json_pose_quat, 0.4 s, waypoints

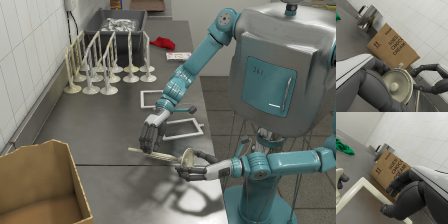R 607 -119 114, 45 23 -86, 87 11 48, 27, tips 15 26 124, 23 68 126, 6 68 125. L 544 -18 87, 21 -98 -6, -98 -21 0, 79, tips 15 0 125, 20 -98 126, 4 -89 125. Camera 1168 500 767, -61 -60 -52, -70 71 1
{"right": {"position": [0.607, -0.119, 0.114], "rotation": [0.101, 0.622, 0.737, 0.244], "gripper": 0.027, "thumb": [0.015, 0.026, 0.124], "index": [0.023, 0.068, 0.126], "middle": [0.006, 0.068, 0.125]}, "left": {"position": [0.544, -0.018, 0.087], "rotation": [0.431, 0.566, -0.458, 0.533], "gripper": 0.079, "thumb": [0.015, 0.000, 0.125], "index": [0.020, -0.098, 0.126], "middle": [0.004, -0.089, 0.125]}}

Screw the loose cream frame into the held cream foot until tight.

{"right": {"position": [0.605, -0.120, 0.104], "rotation": [0.151, 0.592, 0.704, 0.361], "index": [0.024, 0.068, 0.125], "middle": [0.006, 0.068, 0.126]}, "left": {"position": [0.544, -0.019, 0.088], "gripper": 0.065, "thumb": [0.014, -0.008, 0.126], "index": [0.021, -0.093, 0.128], "middle": [0.004, -0.087, 0.125]}}
